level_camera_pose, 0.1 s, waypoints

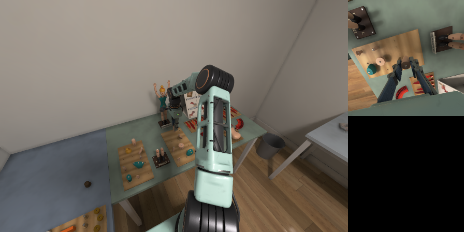R 7 649 655, 1 100 2, -42 -1 91, 26. Base. Camera 767, 0 64 77, 100 0 0
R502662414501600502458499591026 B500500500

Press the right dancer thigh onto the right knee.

R492653396501600501458499591000
